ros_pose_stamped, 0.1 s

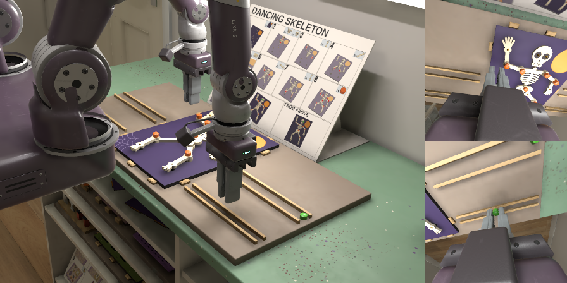R 316 -262 62, 0 0 -100, -9 -100 0, 13. L 494 113 82, -1 0 -100, 0 -100 0, 9. Base. Camera -231 -925 610, 54 71 -46, 80 -60 2
right_pose: {position: {x: 0.3165, y: -0.2623, z: 0.0616}, orientation: {x: 0.999, y: -0.044, z: -0.002, w: 0.002}}
right_gripper: {position: 0.0129}
left_pose: {position: {x: 0.4935, y: 0.1125, z: 0.0825}, orientation: {x: 1.000, y: 0.000, z: -0.004, w: 0.000}}
left_gripper: {position: 0.0091}
base: {forward: 0.0000, left: 0.0000, turn_left: 0.000}

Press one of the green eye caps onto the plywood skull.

right_pose: {position: {x: 0.3702, y: -0.2105, z: 0.0699}, orientation: {x: 0.995, y: -0.104, z: 0.002, w: 0.001}}
right_gripper: {position: 0.0000}
left_pose: {position: {x: 0.4843, y: 0.1676, z: 0.1038}, orientation: {x: 1.000, y: 0.000, z: -0.004, w: 0.000}}
left_gripper: {position: 0.0491}
